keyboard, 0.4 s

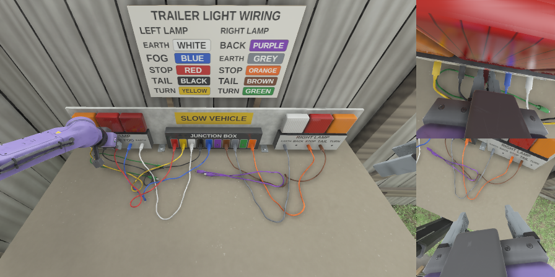R 409 323 243, -21 93 32, 84 0 54, 80. L -378 565 498, 1 86 50, 100 0 -1, 12. Base. Head 0 46. Camera 626, 0 72 69, 100 0 0

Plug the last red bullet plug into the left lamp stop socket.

L> s1 z12
